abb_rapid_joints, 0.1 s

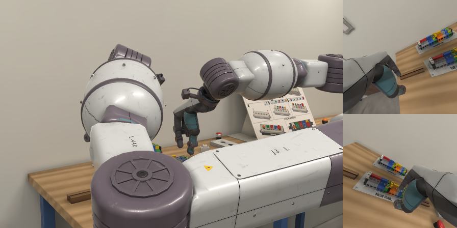R joints 130 0 -90 94 55 -93 95, 701 291 123, 5 1 -100, 100 -1 5, 23, tips 21 28 153, 23 88 155, 9 54 92. L joints 30 82 22 116 66 -79 42, 641 561 155, 0 -1 -100, -95 -33 0, 20, tips 21 -30 153, 23 -87 155, 9 -54 93. Torso joints 291. Camera -262 860 451, 86 -46 -20, -47 -88 2
T_ROB_R: MoveAbsJ [130.5,-0.3,-90.0,94.4,54.9,-92.9,94.7], vmax, fine, tool0;
T_ROB_R: g_MoveTo 22.6;
T_ROB_R: Set_thumb [21.4,28.0,153.0];
T_ROB_R: Set_index [22.5,87.8,154.8];
T_ROB_R: Set_middle [8.9,54.2,92.4];
T_ROB_L: MoveAbsJ [29.9,82.3,21.7,116.2,65.8,-79.5,42.0], vmax, fine, tool0;
T_ROB_L: g_MoveTo 20.4;
T_ROB_L: Set_thumb [21.3,-29.6,153.3];
T_ROB_L: Set_index [22.6,-86.6,154.6];
T_ROB_L: Set_middle [8.9,-54.4,93.1];
Set_torso [291.3];

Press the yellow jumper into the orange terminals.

T_ROB_R: MoveAbsJ [132.3,0.3,-87.9,100.2,58.8,-97.4,98.1], vmax, fine, tool0;
T_ROB_R: g_MoveTo 37.1;
T_ROB_R: Set_thumb [21.4,17.0,153.0];
T_ROB_R: Set_index [21.5,98.8,154.8];
T_ROB_R: Set_middle [8.8,54.4,92.0];
T_ROB_L: MoveAbsJ [30.3,81.4,24.0,114.4,66.6,-81.4,38.9], vmax, fine, tool0;
T_ROB_L: g_MoveTo 34.9;
T_ROB_L: Set_thumb [21.3,-18.7,153.3];
T_ROB_L: Set_index [21.6,-97.6,154.6];
T_ROB_L: Set_middle [8.9,-54.4,93.2];
Set_torso [290.4];
